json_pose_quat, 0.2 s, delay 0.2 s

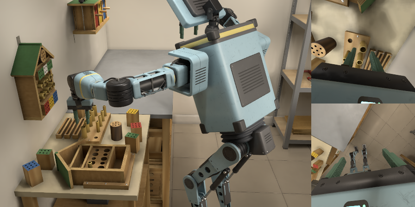R 399 -165 1175, 0 0 -100, 0 -100 0, 110. L 389 595 900, -1 1 -100, 73 69 0, 41. Base. Camera -837 1251 1665, 66 -61 -45, -68 -73 -1
{"right": {"position": [0.399, -0.165, 1.175], "rotation": [0.000, -1.000, 0.000, -0.001], "gripper": 0.110}, "left": {"position": [0.389, 0.595, 0.900], "rotation": [0.005, -0.395, -0.919, -0.001], "gripper": 0.041}, "base": [0.000, 0.000, 0.000]}

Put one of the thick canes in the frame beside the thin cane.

{"right": {"position": [0.399, -0.166, 1.174]}, "left": {"position": [0.388, 0.594, 0.894], "rotation": [0.004, -0.395, -0.919, -0.002]}}
